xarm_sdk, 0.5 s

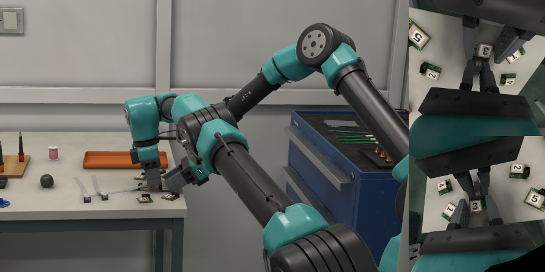R 731 -172 23, 55 63 -54, 75 -66 -1, 35. L 765 -141 29, -13 -14 -98, -76 65 1, 16. Camera -439 1004 606, 64 -72 -26, -74 -67 3
right.set_servo_cartesian([731.0, -172.1, 23.3, -179.2, -57.1, 48.0])
right.set_gripper_position(316)
left.set_servo_cartesian([764.9, -141.1, 28.8, 179.6, -11.2, -130.6])
left.set_gripper_position(144)

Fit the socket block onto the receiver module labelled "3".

right.set_servo_cartesian([730.7, -171.7, 23.1, -178.9, -57.1, 47.8])
right.set_gripper_position(233)
left.set_servo_cartesian([764.8, -141.3, 16.5, 179.5, -11.0, -130.5])
left.set_gripper_position(63)
